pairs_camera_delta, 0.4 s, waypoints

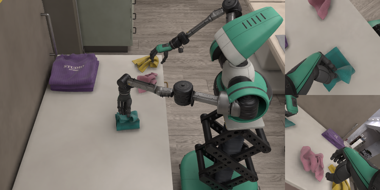R 96 -216 2037, -27 71 65, -96 -19 -20, 45, tips 15 17 125, 21 77 126, 4 77 125, -12 77 122, -27 80 109. L -79 109 1784, 6 99 9, 9 8 -99, 2, tips 13 -32 125, 21 -49 125, 2 -49 125, -13 -47 121, -28 -49 109. Base. Camera 2139, 1 -74 -67

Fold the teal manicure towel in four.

R: position x=+1 y=-2 z=-1 grip=-1 thumb thumb_x=+0 thumb_y=+0 thumb_z=+0 middle middle_x=+0 middle_y=+1 middle_z=+0 ring ring_x=+0 ring_y=+0 ring_z=+0 little little_x=+0 little_y=+0 little_z=+0 | L: position x=+0 y=-1 z=-1 rotation rx=-0.1 ry=+0.0 rz=+0.0 grip=-2 thumb thumb_x=+8 thumb_y=-46 thumb_z=-24 index index_x=-3 index_y=+24 index_z=-13 middle middle_x=+3 middle_y=+11 middle_z=-6 ring ring_x=+0 ring_y=+0 ring_z=+0 little little_x=+0 little_y=-1 little_z=+0 | base forward=+0 left=+0 turn_left=+0.0
